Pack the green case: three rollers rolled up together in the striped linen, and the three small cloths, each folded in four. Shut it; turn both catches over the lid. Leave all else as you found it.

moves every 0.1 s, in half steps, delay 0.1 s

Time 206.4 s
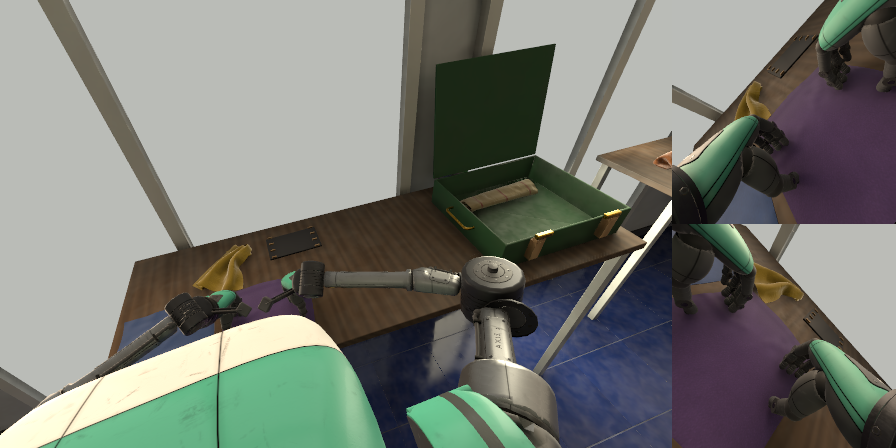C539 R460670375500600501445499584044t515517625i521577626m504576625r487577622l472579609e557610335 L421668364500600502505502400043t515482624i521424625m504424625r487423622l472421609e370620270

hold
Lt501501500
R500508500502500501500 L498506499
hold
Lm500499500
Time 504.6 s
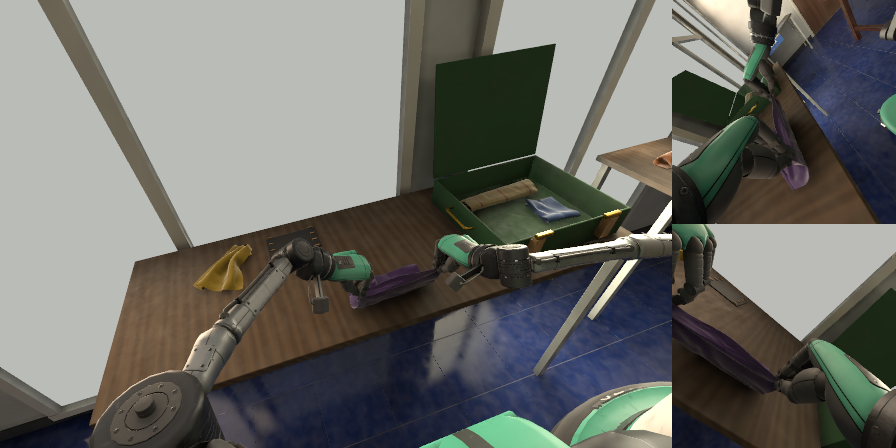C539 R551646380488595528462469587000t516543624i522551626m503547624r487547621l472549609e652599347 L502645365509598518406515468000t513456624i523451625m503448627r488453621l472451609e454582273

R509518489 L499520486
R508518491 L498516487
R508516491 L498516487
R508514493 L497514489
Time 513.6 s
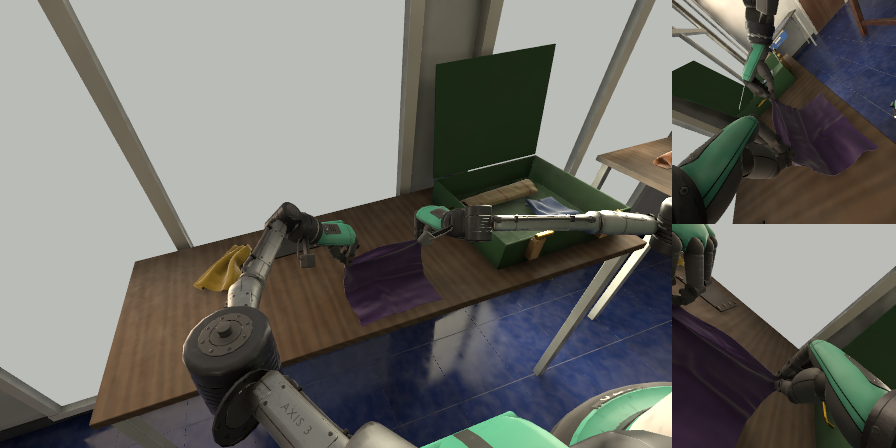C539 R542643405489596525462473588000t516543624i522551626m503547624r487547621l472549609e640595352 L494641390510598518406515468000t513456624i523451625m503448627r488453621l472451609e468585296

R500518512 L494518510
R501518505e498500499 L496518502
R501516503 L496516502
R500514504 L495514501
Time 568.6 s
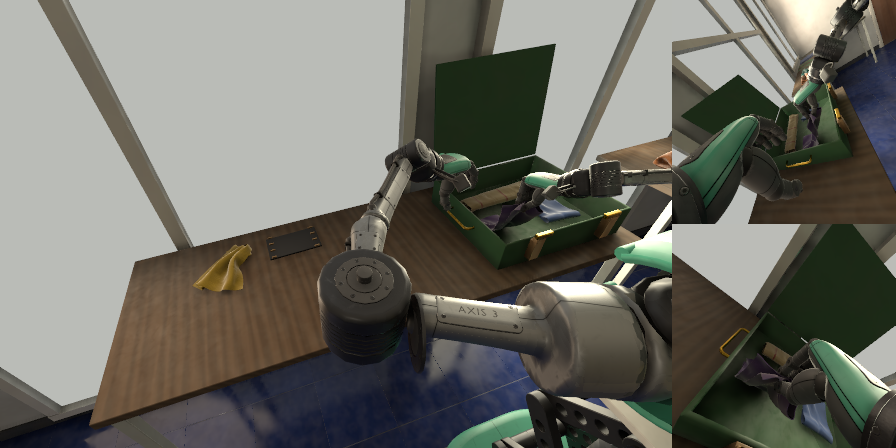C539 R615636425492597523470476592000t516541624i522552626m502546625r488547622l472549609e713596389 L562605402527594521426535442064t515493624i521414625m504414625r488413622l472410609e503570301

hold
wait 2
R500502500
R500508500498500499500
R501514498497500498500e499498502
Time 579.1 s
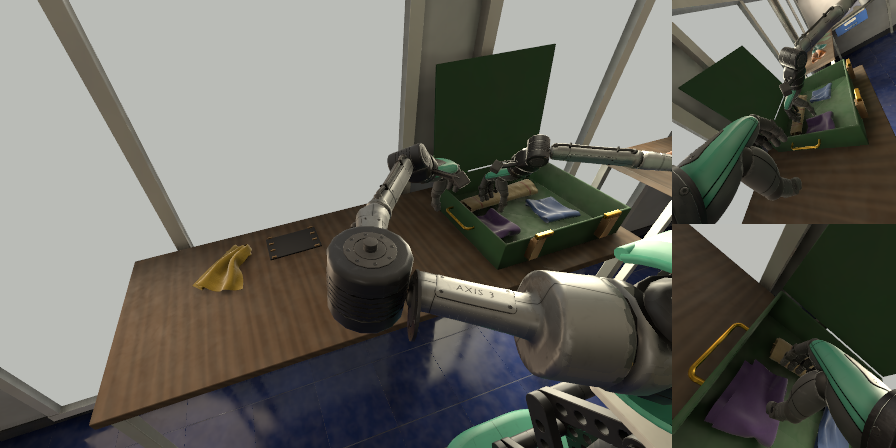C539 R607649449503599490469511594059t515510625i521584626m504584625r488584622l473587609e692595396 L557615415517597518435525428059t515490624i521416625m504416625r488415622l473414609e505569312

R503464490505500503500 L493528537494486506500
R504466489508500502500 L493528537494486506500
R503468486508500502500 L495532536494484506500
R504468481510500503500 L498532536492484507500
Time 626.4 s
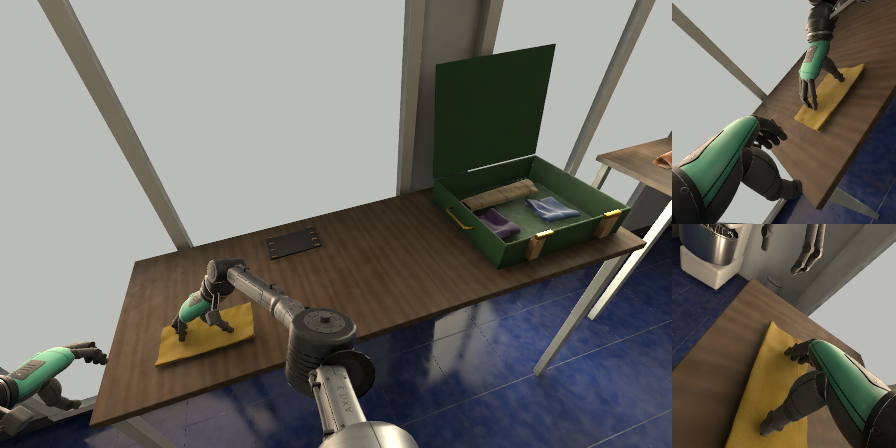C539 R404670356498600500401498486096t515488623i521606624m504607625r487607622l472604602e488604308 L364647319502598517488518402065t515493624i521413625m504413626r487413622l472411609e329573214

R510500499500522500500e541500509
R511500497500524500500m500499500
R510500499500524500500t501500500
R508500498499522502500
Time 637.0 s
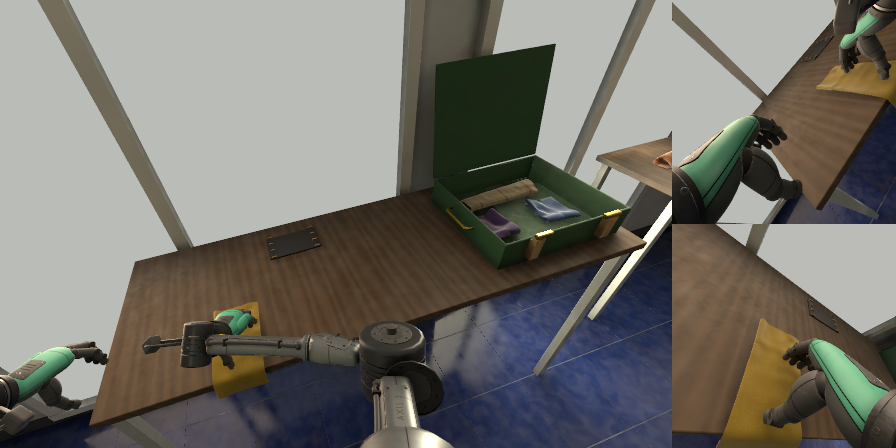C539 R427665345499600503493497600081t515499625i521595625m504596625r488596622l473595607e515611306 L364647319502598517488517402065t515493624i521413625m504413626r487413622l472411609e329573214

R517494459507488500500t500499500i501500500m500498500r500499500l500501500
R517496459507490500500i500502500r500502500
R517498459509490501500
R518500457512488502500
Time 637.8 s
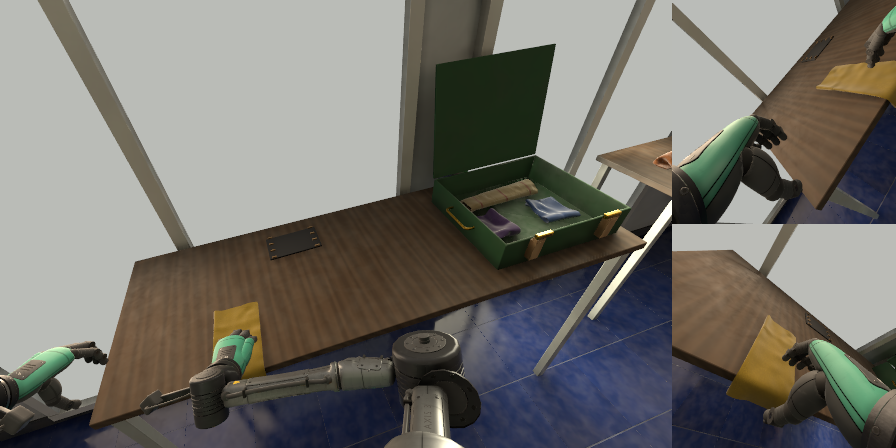C539 R433665329495597522478478595080t515499625i521594626m504594625r488594622l472596607e527613302 L364647319502598517488518402065t515493624i521413625m504413626r487413622l472411609e329573214

R507522476536492509500e513520482
R504524481536494509500
R502524485538494510500
R502522489538496510500
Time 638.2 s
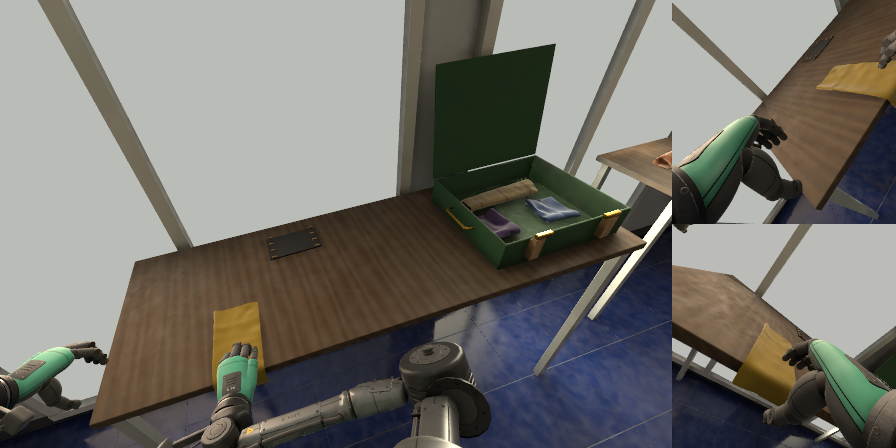C539 R434669325487589545476454585080t515499625i521594626m504594625r488595622l472596607e529617298 L364647319502598517488517402065t515493624i521413625m504413626r487413622l472411609e329573214

R503522490538496510500
R502522492537496512500
R501520494537496512500e480522486
R500520496537498512500e475522488
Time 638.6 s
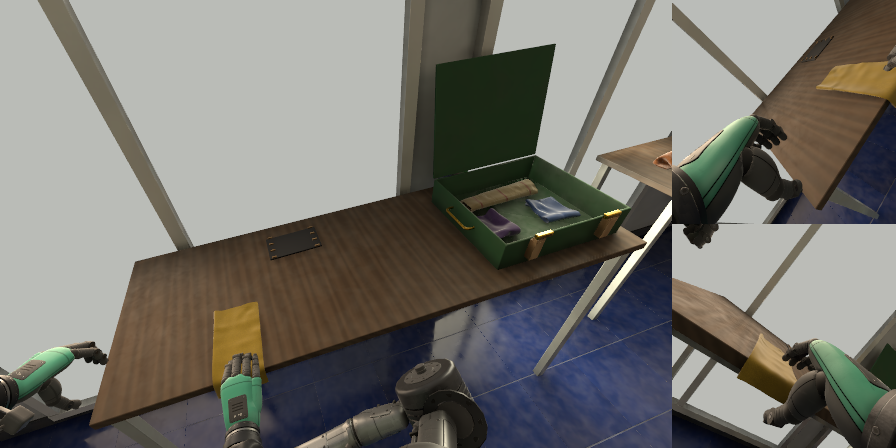C539 R434672324479573565478431569080t515499625i521595626m504594625r488595622l472596607e527622295 L364647319502598517488518402065t515493624i521413625m504413626r487413622l472411609e329573214

R501516498533500510500
R501514498529500510500
R500510500521500507500
R500506500516500504500
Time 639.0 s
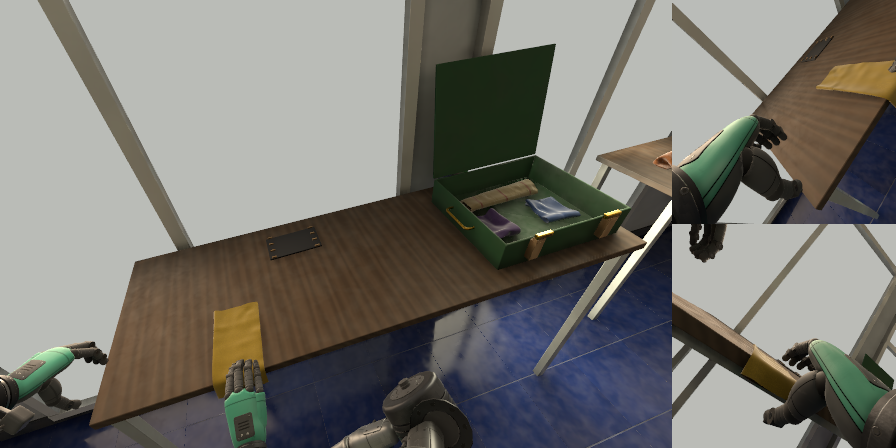C539 R434675324474555579483416552080t515499625i521594626m504594625r488595622l472596607e522627292 L364647319502598517488517402065t515493624i521413625m504413626r487413622l472411609e329573214

R500504500
R500502500503500502500
hold
hold
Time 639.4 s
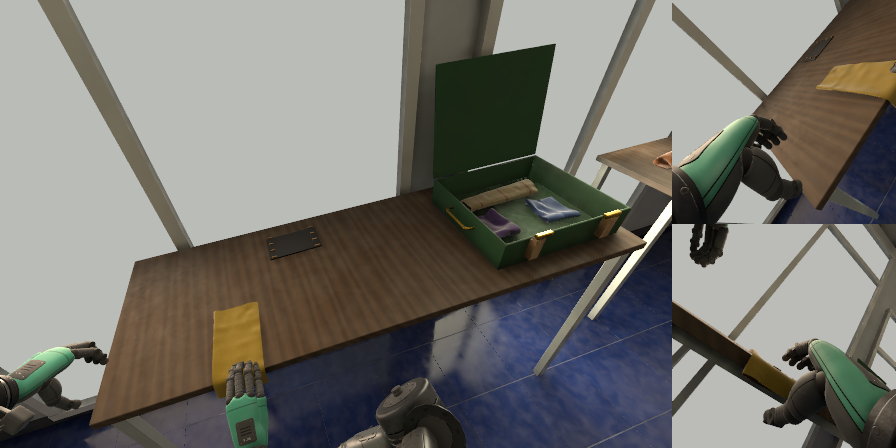C539 R434675324473550582485413547080t515499625i521594626m504594625r488595622l472596607e521628291 L364647319502598517488518402065t515493624i521413625m504413626r487413622l472411609e329573214

hold
R498498503
R497500510503500499500
R495502518504500500500
R494502519503500502500
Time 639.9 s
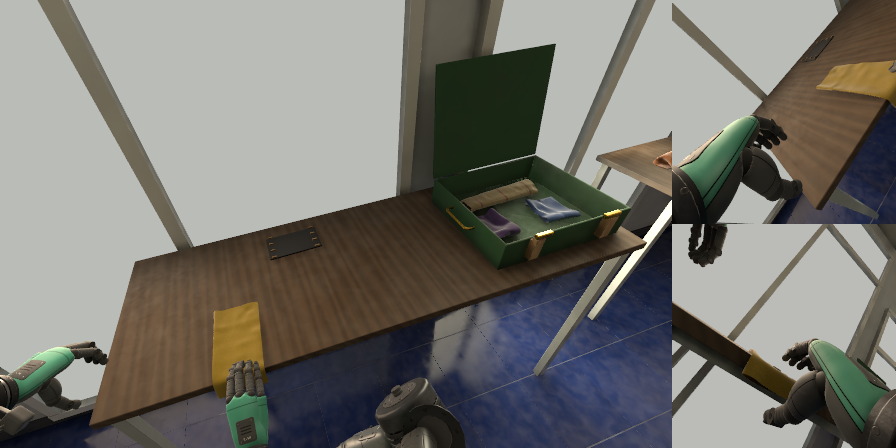C539 R434676326473549583484413546080t515499625i521594626m504594625r488595622l472596607e520628292 L364647319502598517488518402065t515493624i521413625m504413626r487413622l472411609e329573214

R493502521503500502500
R493502521504500500500
R493502524504500500500
R493500524
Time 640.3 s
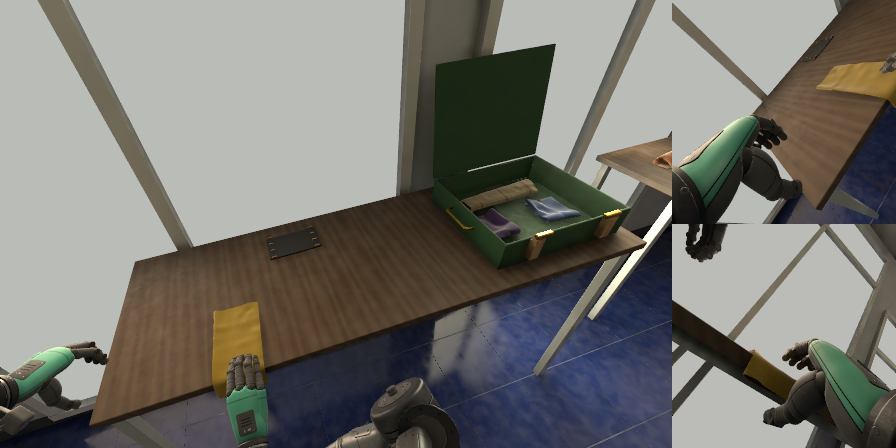C539 R432676330472546584485411544080t515499625i521594626m504594625r488595622l472596607e518628292 L364647319502598517488518402065t515493624i521413625m504413626r487413622l472411609e329573214

R494498519
R495498518e491494508
R495498513
R497498510
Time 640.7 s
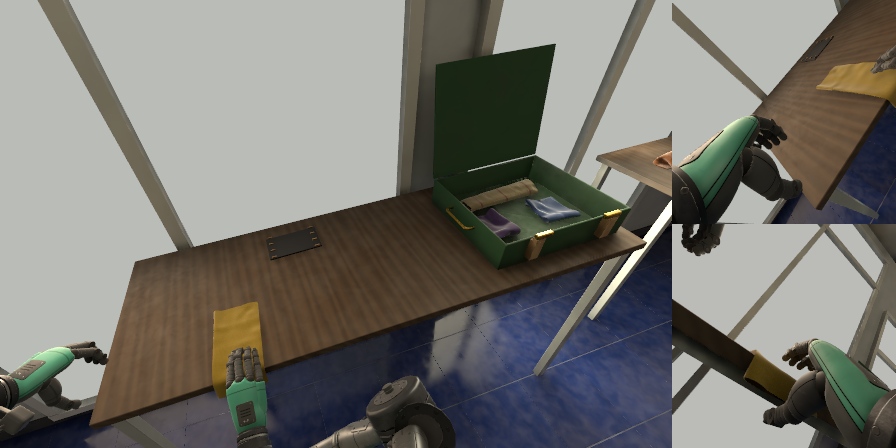C539 R431676334472546584485411543080t515499625i521594626m504594625r488595622l472596607e517627293 L364647319502598517488518402065t515493624i521413625m504413626r487413622l472411609e329573214

hold
hold
hold
R500496500
R501494498
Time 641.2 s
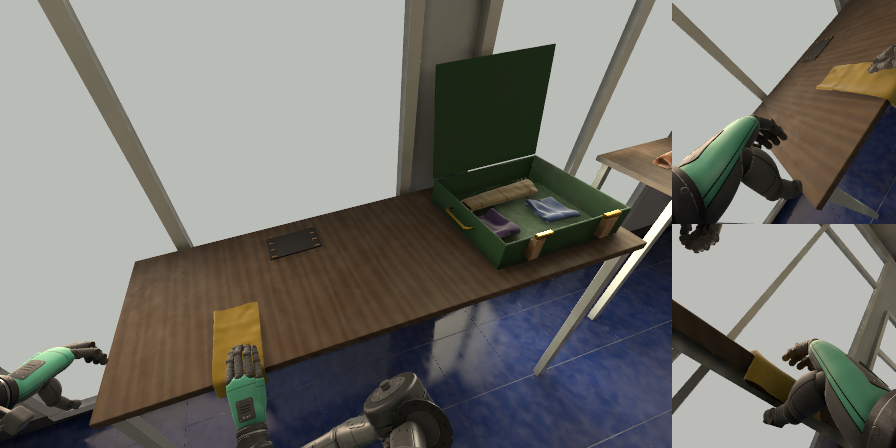C539 R430676335472546584485411544080t515499625i521594626m504594625r488595622l472596607e517627293 L364647319502598517488518402065t515493624i521413625m504413626r487413622l472411609e329573214

R501488498
R502486497
R502482497
R503484495
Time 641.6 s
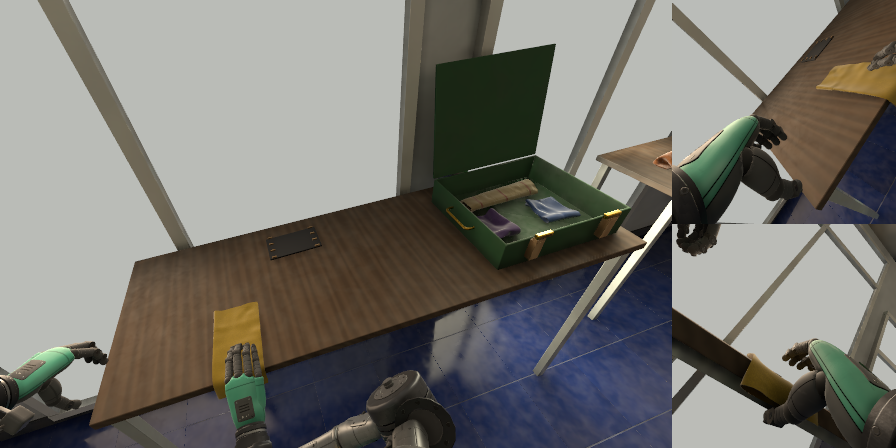C539 R431673334472546584485411544080t515499625i521594626m504594625r488595622l472596607e518626294 L364647319502598517488518402065t515493624i521413625m504413626r487413622l472411609e329573214

R502484492
R503486490502500501500
R503486490
R503488490
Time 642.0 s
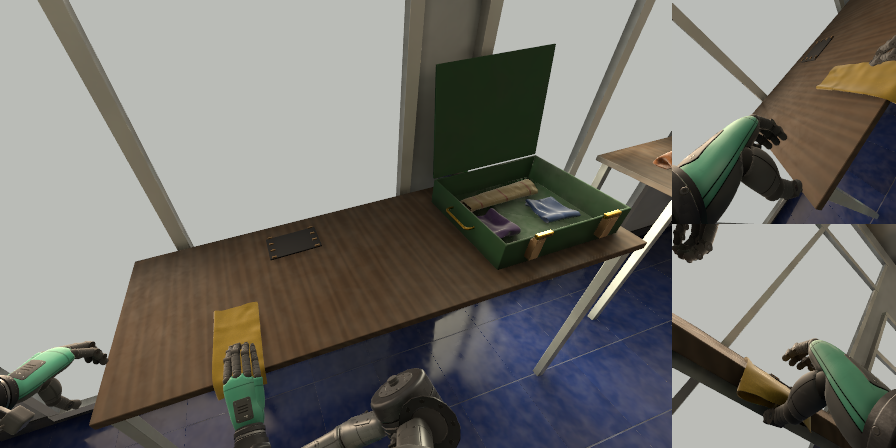C539 R431670333472545585486411543080t515499625i521594626m504594625r488595622l472596607e520625294 L364647319502598517488518402065t515493624i521413625m504413626r487413622l472411609e329573214

R503488490
R503486490498500499500
R502484492
R501484494497500501500
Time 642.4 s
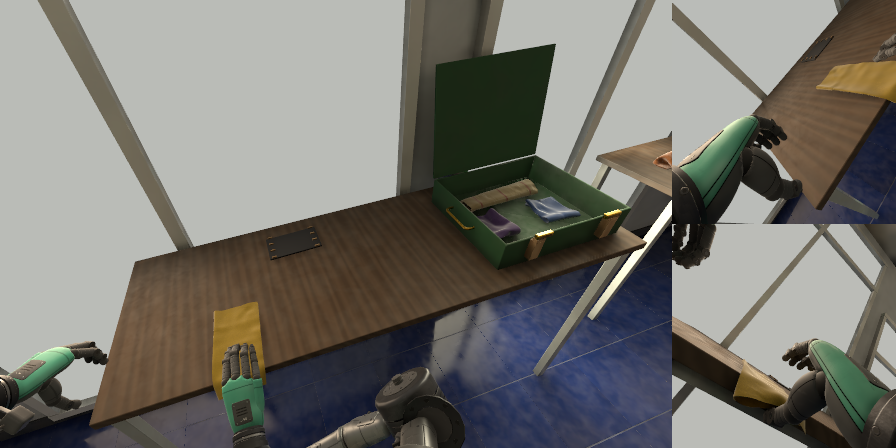C539 R432667331472546584485411544080t515499625i521594626m504594625r488595622l472596607e521624294 L364647319502598517488518402065t515493624i521413625m504413626r487413622l472411609e329573214

R501484494498500499500
R501484494497500498500
R502484497497500498500
R501486498496500500500e504490509
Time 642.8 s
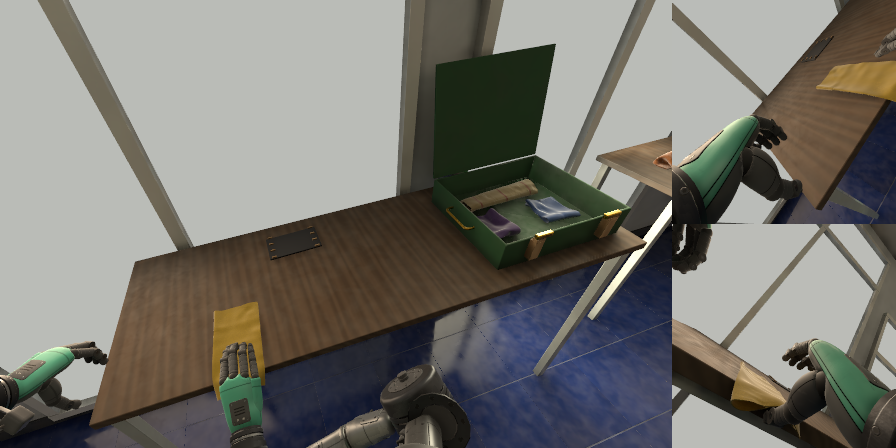C539 R432664330473548583485412546080t515499625i521594626m504594625r488595622l472596607e523623295 L364647319502598517488518402065t515493624i521413625m504413626r487413622l472411609e329573214

R500488500
R500492500497500501500
R500496500498500499500
R500498500
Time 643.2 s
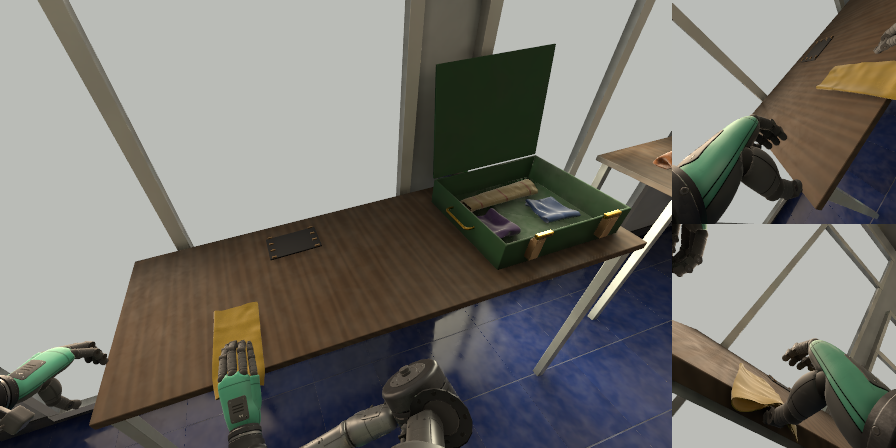C539 R432663330473550582485413547080t515499625i521594626m504594625r488595622l472596607e523622296 L364647319502598517488517402065t515493624i521413625m504413626r487413622l472411609e329573214

hold
hold
hold
hold
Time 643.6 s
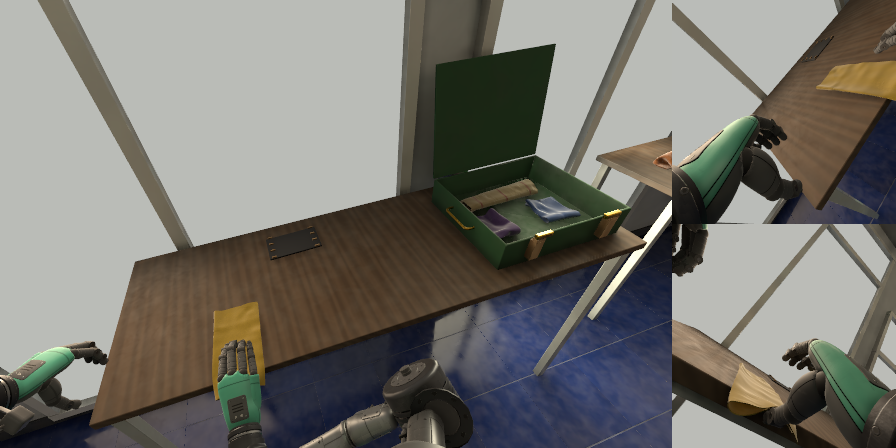C539 R432663330473550582484413548080t515499625i521594626m504594625r488595622l472596607e524622296 L364647319502598517488518402065t515493624i521413625m504413626r487413622l472411609e329573214

hold
Rl500502499
R501500498t500504500i500496500m500495500r500495500l500498501
R501502498l500499501
R501504498498500499500t500504500i500496500m500495500r500495500
R501504498t500504500i500496500m500495500r500495500l500496502
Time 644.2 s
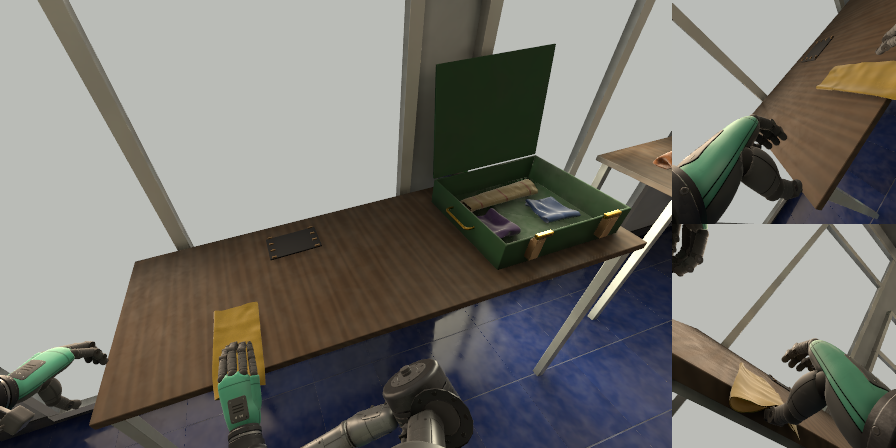C539 R432663330473550582484413548072t515503625i521591626m504590625r488590622l473594607e524622296 L364647319502598517488518402065t515493624i521413625m504413626r487413622l472411609e329573214

R502504497498500499500t500504500i500496500m500495500r500495500l500495502
R502504497498500499500t500504500i500496500m500495500r500495500l500495501
R500504496t500504500i500496500m500495500r500495500l500494501
R499504497497500501500t500504500i500496500m500495500r500495500l500496500
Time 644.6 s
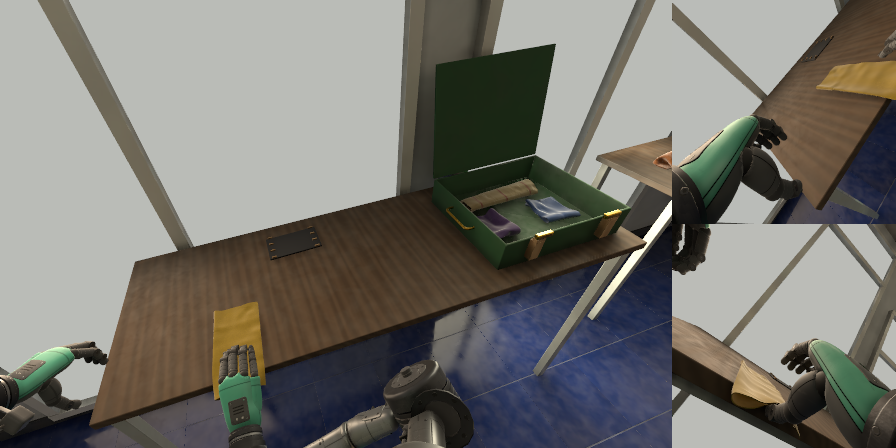C539 R433664329473552581484414549061t515508625i521585626m504583625r488583622l473587609e524622296 L364647319502598517488518402065t515493624i521413625m504413626r487413622l472411609e329573214

R501506498t500504500i500496500m500495500r500495500l500496500
R501506498497500498500t500504500i500496500m500495500r500495500l500496500
R502504497t500504500i500495500m500495500r500495500l500496500
R500504496498500499500t500504500i500495500m500495500r500495500l500496500
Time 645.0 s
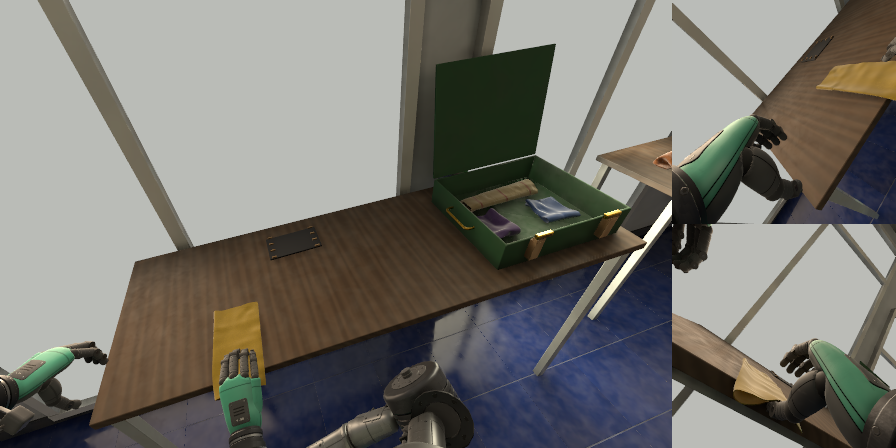C539 R433665328474553580483415551050t515513625i521580626m504576625r488577622l473581609e524623296 L364647319502598517488518402065t515493624i521413625m504413626r487413622l472411609e329573214

R502504497497500501500t500504500i500495500m500495500r500495500l500496500
R502504497t500504500i500494500m500495500r500495500l500496500
R502504497498500499500t500505500i500494500m500495500r500495500l500496500
R500506496498500499500t500505500i500494500m500495500r500495500l500496500
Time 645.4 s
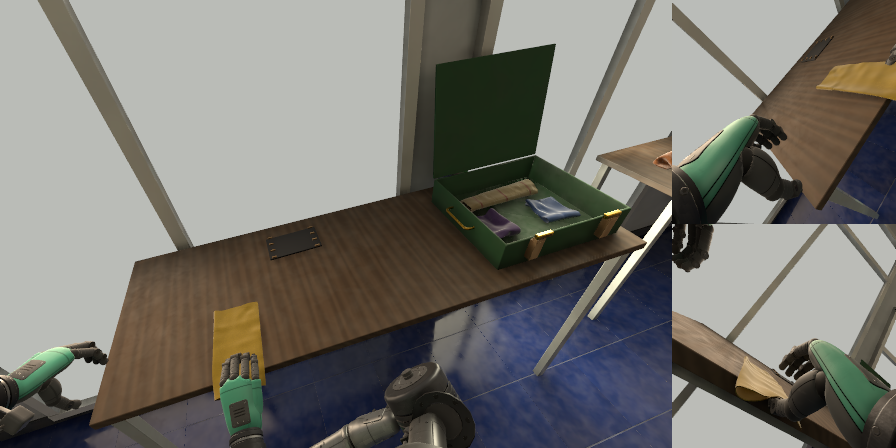C539 R433666328473554580483416552040t515517625i521574626m504571625r488571622l473577609e524623295 L364647319502598517488518402065t515493624i521413625m504413626r487413622l472411609e329573214

Rt500505500i500494500m500495500r500495500l500496500
R501504498498500499500t500505500i500494500m500495500r500495500l500496500
R501504498498500499500t500505500i500494500m500495500r500495500l500495500
R502506497t500506500i500494500m500495500r500495500l500495500
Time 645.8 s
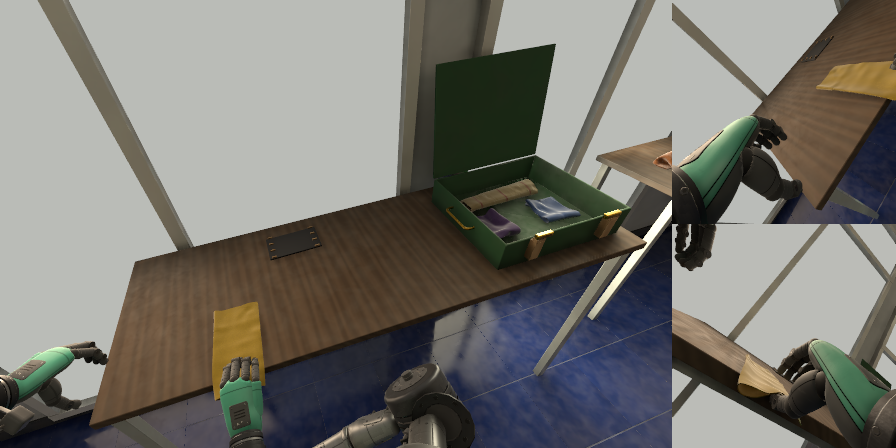C539 R433667327474555579483417553027t515523625i521566626m504564625r488565622l472572609e524623295 L364647319502598517488518402065t515493624i521413625m504413626r487413622l472411609e329573214

R502504497498500499500t500506500i500494500m500495500r500495500l500495500
R501504498497500498500t500506500i500494500m500495500r500495500l500495500
R501504498t500506500i500494500m500495500r500494500l500494500
R501504498497500501500t500506500i500493500m500494500r500494500l500494500
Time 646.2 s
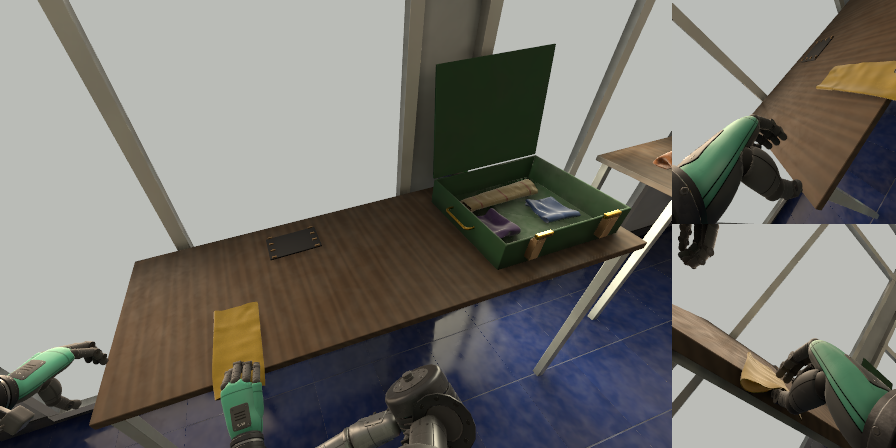C539 R433669327474557578482418554012t515531625i521558626m504557626r488557622l472564609e524623295 L364647319502598517488518402065t515493624i521413625m504413626r487413622l472411609e329573214

R502504497t500506500i500493500m500494500r500494500l500494500
R502504497498500499500t500506500i500493499m500494500r500494500l500494500
R502504497t500506499i500493498m500494499r500494500l500494500
R499504497498500499500t500506499m500495499l501494500
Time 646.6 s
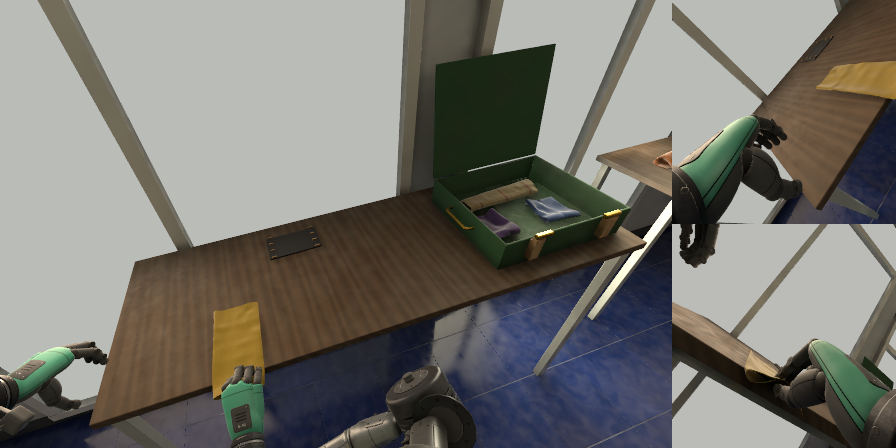C539 R434670326474558577482419555001t515536625i521552626m504551626r488551622l472557610e525624294 L364647319502598517488518402065t515493624i521413625m504413626r487413622l472411609e329573214

Rt500504499i500497499m500498499r500497499l501493500
R501502498t501514495i499492497m500496497
Rt502525490i498486494m500493496
Rt503531486i498482492m501491495
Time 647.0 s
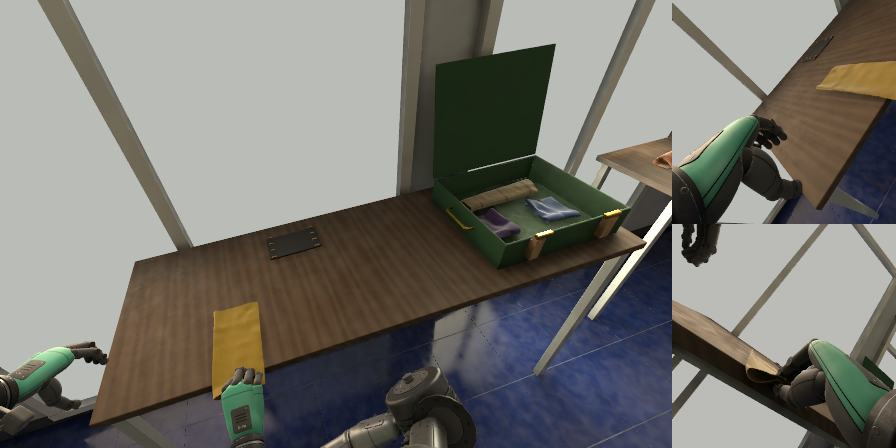C539 R434670326475558577482419556000t515537625i521551626m504551626r488547621l473549610e525624294 L364647319502598517488518402065t515493624i521413625m504413626r487413622l472411609e329573214

hold
hold
hold
R498490503496500500500 L501496498500502500500
R496478507490500497500 L503492499500504500500
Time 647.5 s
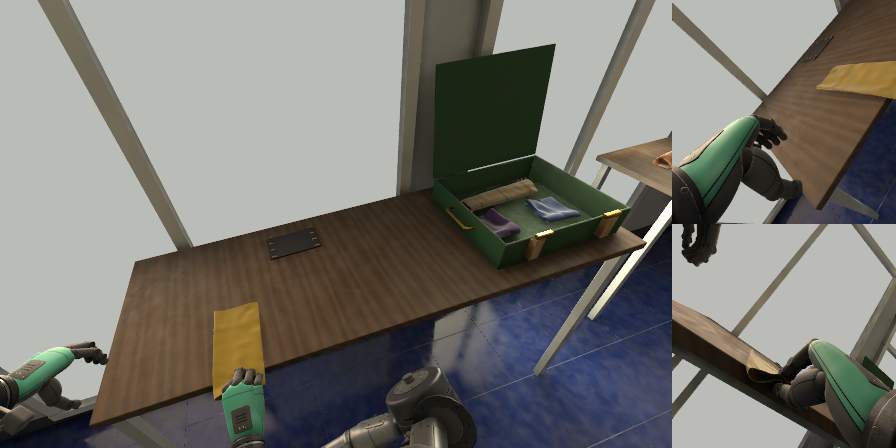C539 R434670326475559577482419556000t515537625i520552626m505551626r488547621l473549610e525624294 L364647319502598517488517402065t515493624i521413625m504413626r487413622l472411609e329573214

R495462513487500495500e512474519 L506486501501508498500
R495452518484500496500 L508482502503510499500
R494446522482500495500 L507480504503512499500e500502493
R492448526481500494500 L506480501503512499500
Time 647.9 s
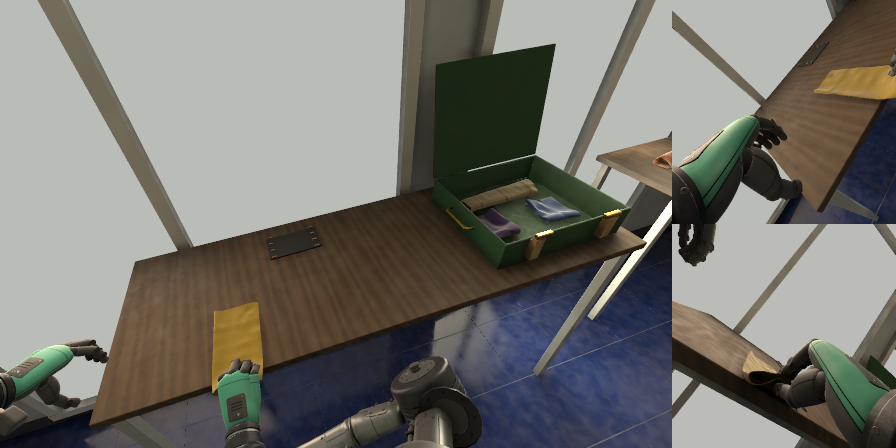C539 R433663328476567571479425563000t515537625i520551626m506551626r488547621l473549610e528618298 L365644319503598518483519403065t515493624i521413625m504413626r487413622l472411609e329572213

R491448527481500494500 L506480501502512497500
R490452529481500494500 L506480501502512497500
R490452529482500495500 L508482502501510498500
R489452531482500495500e499468522 L508480502503510499500
